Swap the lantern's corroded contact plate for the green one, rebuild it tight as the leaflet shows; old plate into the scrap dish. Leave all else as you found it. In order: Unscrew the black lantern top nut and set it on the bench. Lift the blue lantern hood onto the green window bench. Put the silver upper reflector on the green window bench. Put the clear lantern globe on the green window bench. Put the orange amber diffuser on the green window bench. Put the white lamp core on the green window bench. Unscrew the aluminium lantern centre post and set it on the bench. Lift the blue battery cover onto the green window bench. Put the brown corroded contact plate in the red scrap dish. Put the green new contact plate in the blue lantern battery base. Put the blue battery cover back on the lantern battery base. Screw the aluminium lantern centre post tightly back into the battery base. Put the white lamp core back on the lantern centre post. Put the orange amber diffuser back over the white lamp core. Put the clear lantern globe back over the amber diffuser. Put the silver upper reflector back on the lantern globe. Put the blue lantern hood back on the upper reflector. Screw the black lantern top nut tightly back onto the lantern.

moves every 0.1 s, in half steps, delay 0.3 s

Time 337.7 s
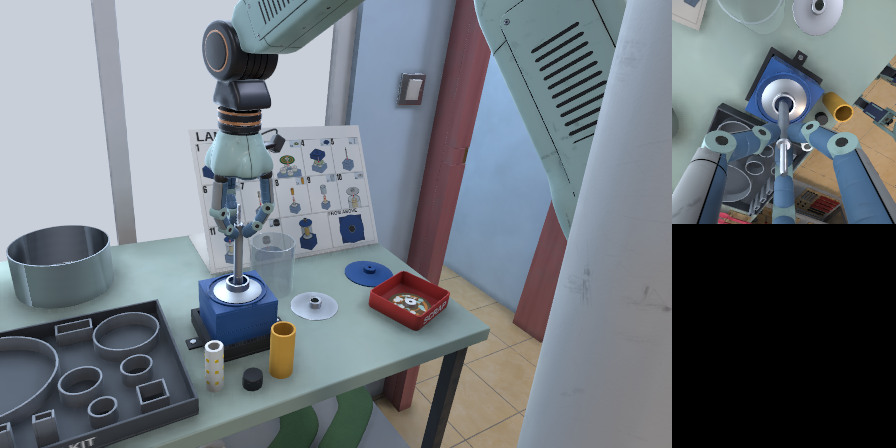C525 R470575406500600500523500403008t500487646i510506646m490506646e527475353

R500498500500616500500t500519488i475485481m524486482
R500498500500620500500
R500498500500620500500t500519489
R500498500500618500500
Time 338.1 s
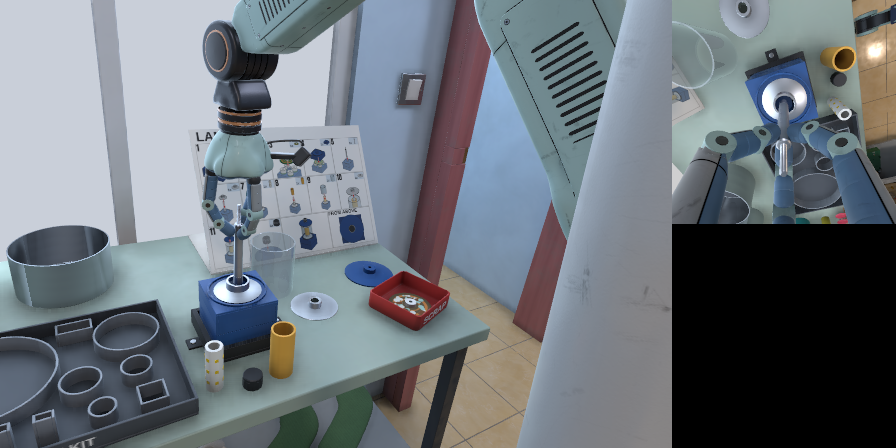C525 R470575406500600500448500414008t500488646i510506646m490506646e527474353

R500498500500620500500
R500498500500618500500
R500498500500616500500
R502498500500618500500
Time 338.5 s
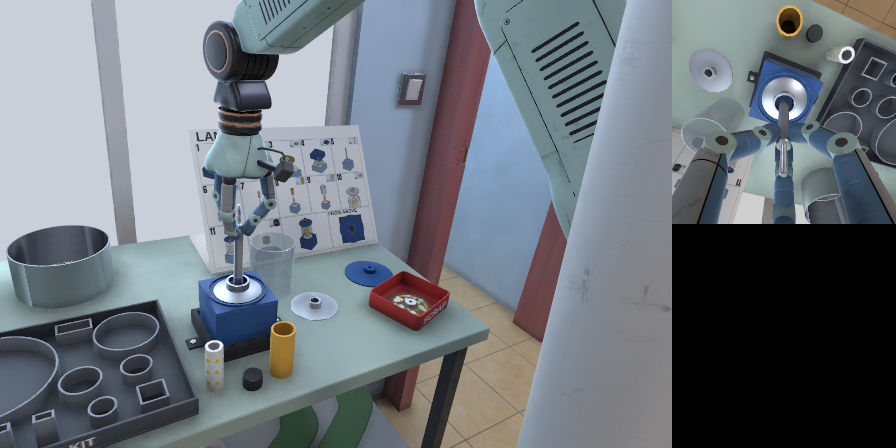C525 R470575406500600500401500488008t500488646i510506646m490506646e527474353

R502498500500618500500
R500498500500620500500
R500498500500616500500
R500498500500616500500
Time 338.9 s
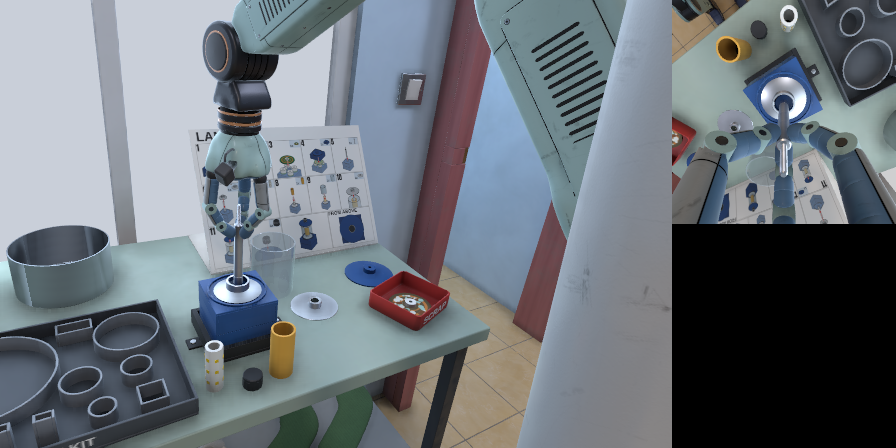C525 R470575406500600500429500570008t500488646i510506646m490506646e527474353

R500498500500620500500
R500498498500620500500
R500498498500618500500
R500498500500618500500
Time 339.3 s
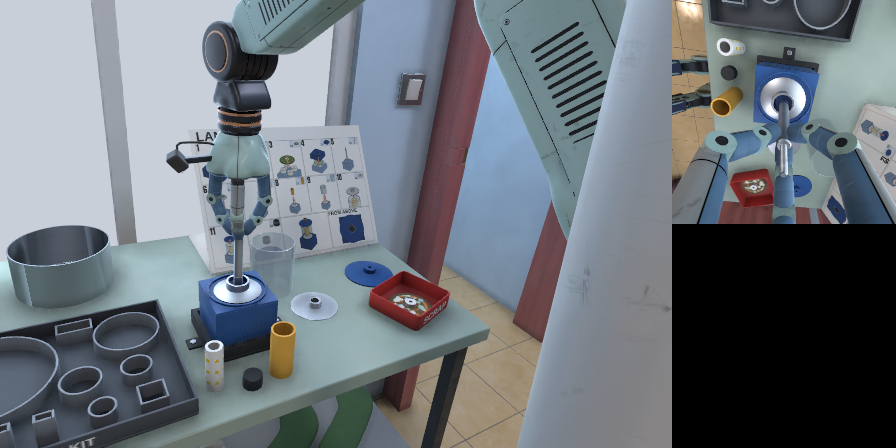C525 R470575406500600500510500600008t500488646i510506646m490506646e527475353

R500498500500618500500
R500498498500618500500
R500498500500618500500t500514492i481488487m519489487
R500498500500620500500t500505497i493496496m507496496
